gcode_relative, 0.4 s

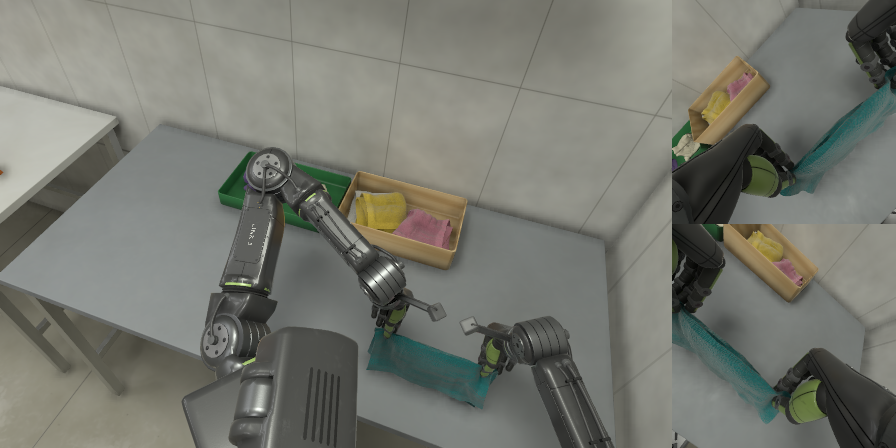R 461 4 131, -22 -15 -96, 67 70 -26, 0, tips 16 35 125, 21 51 126, 5 50 125, -12 47 122, -28 49 109. L 343 163 132, -22 -16 -96, -85 -46 27, 1, tips 15 -35 126, 21 -52 126, 1 -50 126, -12 -47 122, -28 -49 110. Base. Camera -8 -174 972, 35 57 -74, 87 -49 3

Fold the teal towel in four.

T1 G91 G1 X24.5 Y19.3 Z-26.0 A-2.3 B2.6 C-0.1 S0.0
T2 G91 G1 X23.9 Y18.5 Z-25.8 A-2.2 B2.7 C0.0 S0.0
T2 M100 (index) -0.5 0.9 -0.9
